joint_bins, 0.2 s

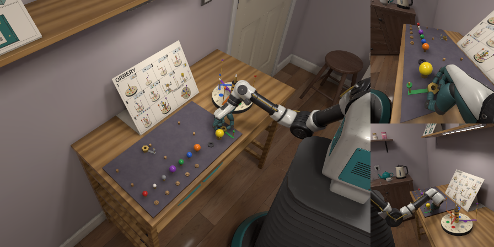R joints 23 13 88 51 -91 -28, 492 -178 813, -25 28 -93, 74 67 0, 13, tips 17 27 107, 17 65 108, 7 44 69, -10 40 61, -21 40 55. Torso joints 353. Base. Camera 218 726 1902, 31 -59 -75, -88 -47 0

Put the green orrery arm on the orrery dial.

128 128 129 128 127 129 0 128 128 128 128 128 128 128 128 127 128 128 127 128 128 127 128 128 128 128
